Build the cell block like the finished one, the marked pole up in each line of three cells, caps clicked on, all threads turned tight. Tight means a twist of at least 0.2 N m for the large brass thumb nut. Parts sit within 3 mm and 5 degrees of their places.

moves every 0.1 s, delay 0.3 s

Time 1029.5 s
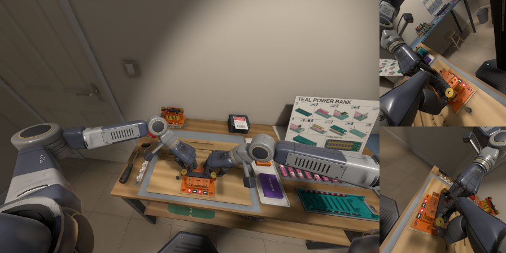C544 R524628312500600500408500539015t514532624i525564625m506561624r490543556l478542551e615552272 L494627317501600501415500553016t512467624i523436626m506438625r490459562l479460556e401569306

R498499499t505508498m500498500 L500500498500512501500t502499500i501502499
Ri499495499m500499500 L500500498500503501500r500500502l500500502
Rt505507498i499496499 Li499500500m501501499
Lt500497499
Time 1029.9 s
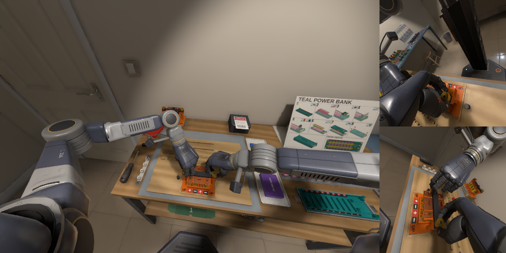C544 R524628312500600500422500563016t513531624i524563625m506561624r490543556l478542551e614548273 L493628316500600500442500581020t516472625i525438625m506437626r490459565l479461559e409569312

R499500499500500500500i499495499 Lt500496499i499500500
L499499499i499500500
hold
Lt500496499
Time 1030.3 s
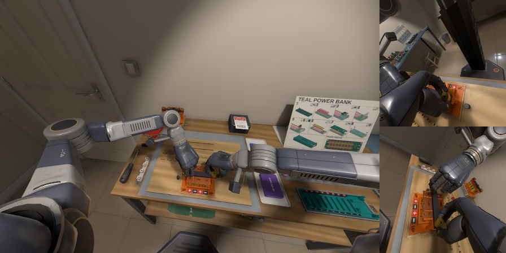C544 R525628313500600500422500563017t514531624i524564625m506561624r490543556l478542551e614548273 L493628316500600500442500581019t516471625i524437625m507437625r490459566l479461560e410569312

Lt500495499
Rt502504499i499498499m501500500 Lt499502500i500494500m499494500
Rt500501500i500499500m501500500 L499499499501500499500t499503500i500493500m499493500
Rt500499500i500501500m500501500 Lt499504500
Rt500498500i500503500m499503500 L500500499500500500500i500499500m500499500
R499498499t501496500i500504500m499504500 L500498499
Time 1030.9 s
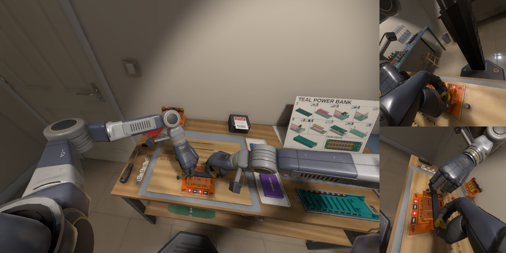C544 R525628313500600500422500563018t514530624i524564625m507562625r490543556l478542551e615548273 L493628316500600501442500581026t515472625i524432625m506432625r490459566l479461560e410569312

R500494499i500504500 L500494499t500501500
R500489499 L500490499
R500487499m500502500r500499502l500499501e502494496 L499487498
R500487499m501502500r500498506l501497503e502499496 L499487499
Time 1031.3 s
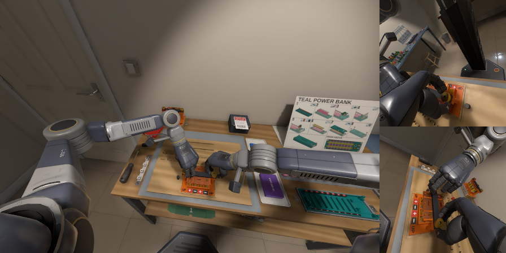C544 R524627312500600500422500562025t514526624i524568626m506565625r490543556l478542551e615547273 L493627316500600500442500581029t515475624i524431625m506431625r490459566l479461560e410569312

R500489499m501502500r500499505l500499504e502502497 L500488499
R500492499r500499503l501499503e501503498 L500491499
R500496499m500501501r500500502 L500496499
Rr500500502l501498503
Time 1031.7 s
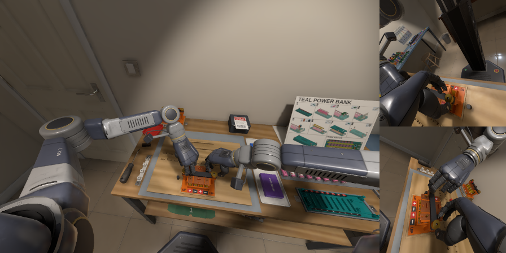C544 R525621313500600500422500563028t515526624i524569625m506568625r490541560l478540554e616546271 L493621316500600501441500581029t515475624i524431625m506431625r490459566l479461560e410566312

Rt500499500r500500502
Rr500500502
Rr500500502l500500502
Rr500500502
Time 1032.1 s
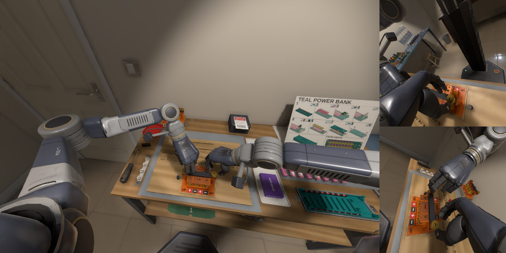C544 R525620313500600500422500562029t514525624i524569625m506569626r490541563l479538557e616546270 L493620316500600500442500581029t515475624i524431625m506431625r490459566l479461560e410566312

L499500499
Rr500499501l500501501
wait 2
R499500499500497500500t501499501i500501500m500501500 L500499499500497500500t500501500i500499500m500499500
R499500499500493500500 L500499499500493500500
R499499499500487500500t500499500 L499500499500487500500e490497494
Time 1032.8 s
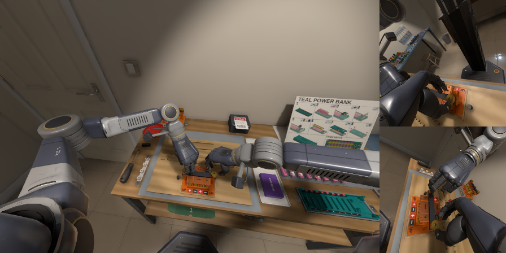C544 R525620313500600500422500562029t514525624i524569625m506569626r490540566l478539559e616546271 L493620316500600500442500581029t515475624i524431625m506431625r490459566l479461560e409566312

R499499499500482500500 L499500499500481500500
R500500499500476500500 L500500499500475500500
R500500499500471500500 L500500499500471500500e478497484
R499500499500469500500 L500500499500469500500
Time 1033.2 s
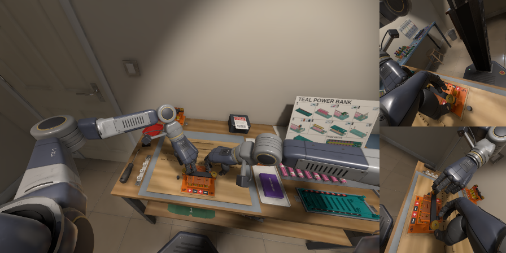C544 R524620313500600500412500547031t515524624i524570626m506570626r490540566l478539560e616548270 L493620316500600500427500568031t514476624i524430625m506430625r490459566l479461560e405565309

R499500498500469500500 L500500500500469499500e482486485
R500500498501469500500e488519517 L500500501500469499500
R500500499501468500500 L499500502500468500500
R499500499500468500500e482510523 L500500503500468500500
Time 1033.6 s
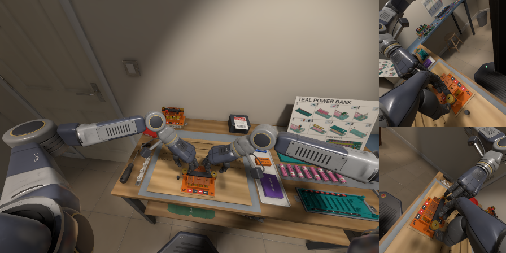C544 R524620312500600499400500503031t515523624i524570626m506570626r490540566l478539560e615560274 L493620316500600500404500528031t514476624i524430625m506430625r490459566l479461560e396561302

R499500499500469500500 L501500504500469500500e500471497
R500500499500470500500 L501500504500469500500e503483500
R500501499500471499500 L501500503500469500500e503501503
R500500499501470499500 L501500503500469500500
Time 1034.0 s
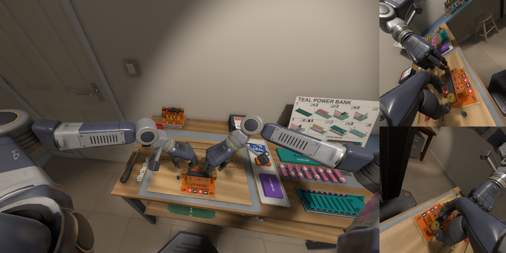C544 R524621312500600500410500456031t515523624i524570626m506570626r490540566l478539560e608565283 L493621318500600500402500480031t514476624i524430625m506430625r490459566l479461560e394549299

R500500499500469500500e476498521 L501500502500469499500
R499500499500469500500 L500500500501468499500
R499500499500470500500e474497519 L500499499501468500500
R500500499500470500500 L500499497500468500500
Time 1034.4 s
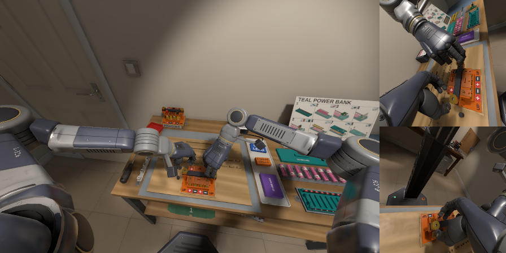C544 R524621312500600500440500420031t515523624i524570626m506570626r490540566l478539560e599565292 L493622320500600500422500438031t514476624i524430625m506430625r490459566l479461560e396552301

R501500499500469500500e474495516 L500500494500468500500
R500500499501469500500e475489514 L500500493500469500500
R500500499501470499500e474476513 L500500492500471501500e539503523
R500500498500471499500e475473511 L500501493500476501500e534499519
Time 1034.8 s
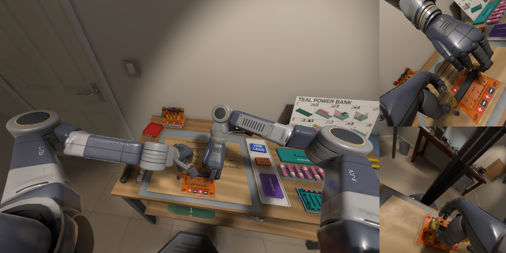C544 R524621312500600499484499401031t515523624i524570626m506570626r490540566l478539560e588563299 L493621319501600500460501408031t514476624i524430625m506430625r490459566l479461560e405560310

R500500498500473500500e478481508 L499503495500482501500
R500501499500477500500e482482505 L499508497500489500500
R500503499500483500500 L500514498
R499507499500491500500 L500513499
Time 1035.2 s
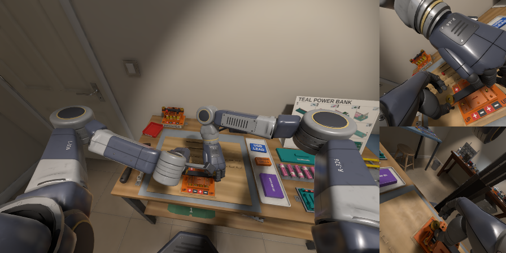C544 R524621312501600500528500404031t515523624i524570626m506570626r490540566l478539560e578554304 L493622316501600501496501400031t514476624i524430625m506430625r490459566l479461560e419561317

R500513499500496500500 L501509499500500501500
R501513499e498505501 L501505499
R501509499e497501501 L500501499500500500500
R500504499e500502500
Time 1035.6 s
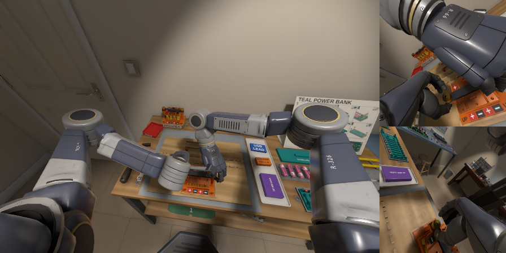C544 R524625312501600500545500410031t515523624i524570626m506570626r490540566l478539560e574553305 L493627316500600501500501400031t514476624i524430625m506430625r490459566l479461560e422565318

L500499498
hold
hold
hold
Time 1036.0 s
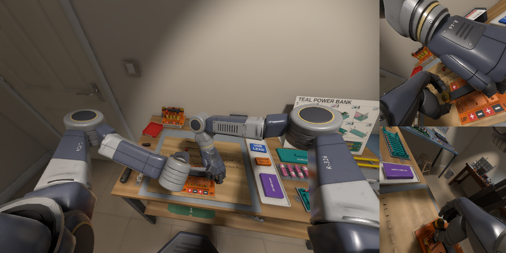C544 R524627312501600500545500411031t515523624i524570626m506570626r490540566l478539560e573554306 L493627316500600501500501400031t514476624i524430625m506430625r490459566l479461560e421565318

hold
Le497505499
Le495519496
Le494531493
Le494534491
Le496534489
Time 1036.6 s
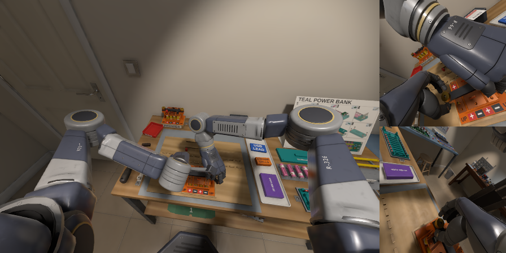C544 R524627312501600500545500410031t515523624i524570626m506570626r490540566l478539560e573554306 L493628316500600500500500400031t514476624i524430625m506430625r490459566l479461560e420569317

Le498533488
Le499531488
Re502509500
Re503515500
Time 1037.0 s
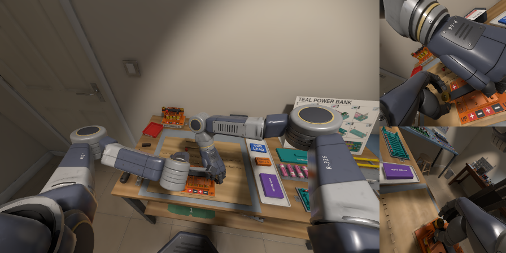C544 R524628312501600500545500410031t515523624i524570626m506570626r490540566l478539560e573554306 L493628316500600500500500400031t514476624i524430625m506430625r490459566l479461560e419584312

Rt500502500i500498500m500498500e504517499 Lt501498500i500502500m500501500e501503498
R501501499t500505500i500494500m500494500 L501500499t501494500i500505500m500505500
L501501499i500505500
R500500499t500505500i500494500m500495500 Lt500495500i500505500m500505500
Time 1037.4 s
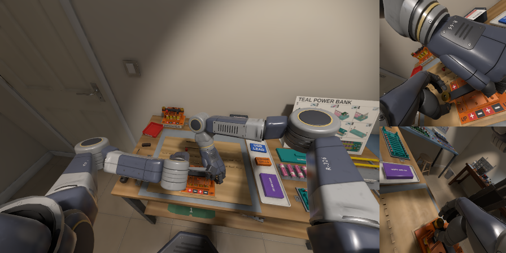C544 R524627312501600500545500411031t515523624i524570626m506570626r490540566l478539560e575559305 L493628316500600501500501400031t514476624i524430625m506430625r490459566l479461560e419589310

R500500499500501500500t500504500 L500500499t500499500i500501500m501500500
R500500499500513500500t500503499i499498499m500498499 L500500499500511500500t501490497i499505498m500504498r500500499l500500499
R500500499500529500500t501509497i499495498m500495497r500501498l501500498 L500500499500528500500t502481494i499509497m500507497r500500497l500500497e465481489
R500500499500540500500t502512496i499494498m500494497r500500497 L500499499500538500500t501481493i499509497m499508497l501500497
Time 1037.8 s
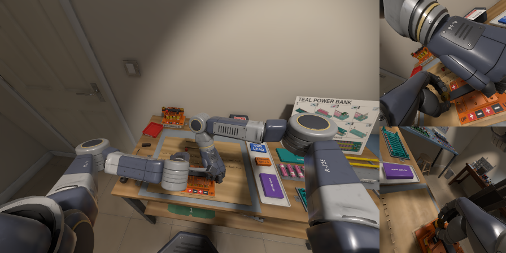C544 R524628312501600500544500410020t515529624i524564626m506564626r490540566l478539560e575560305 L493628316500600501500501400021t515471625i524436626m506435625r490459566l479461560e419590310

R500499499501546500500i499494498r500500497l501500497e533507485 L499499500500542500500t501480493i499509497m499508497r500500497
R501499499501548501500r500500497 L500499499500542500500t501478492i498510497m500509497r500500497l501499498
R501499498500548501500t503511497i498494498r500500497l501500498e538505476 L500499499500541500500t500479492m500507497l500500498e469467481
R501499498500548500500t503512497i498493498m499495498r500500497l500500498 L501499498500539499500t497480493i499513496m500505498r500500497l500500498
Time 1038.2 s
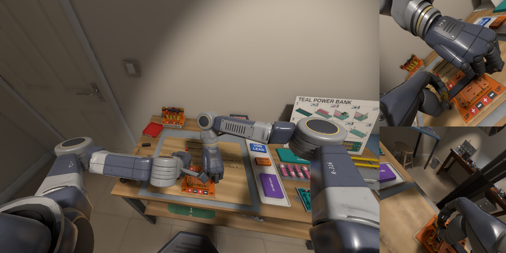C544 R524628312501600500498500400017t514531624i524563625m507562624r490540564l479539558e586563301 L493628316500600500458500409016t516468624i524437625m506437624r490459563l479461557e402580303

R500499498501548500500i499493498r500500497l500500498e537500470 L502500496500537499500t496481493i500513496m500503499l500500498
R500499498501547501500 L503500494499535499500t497483494i500513496m501500500r500499497l500499498
R501499498500545501500m500497499r500501497l500501498e529492470 L503499493499534500500t503486495i500512497m500500499l500499498
R501500499500544500500 L503499491499535500500t505489497i500513497m500502500r499499498l500499498e506509505
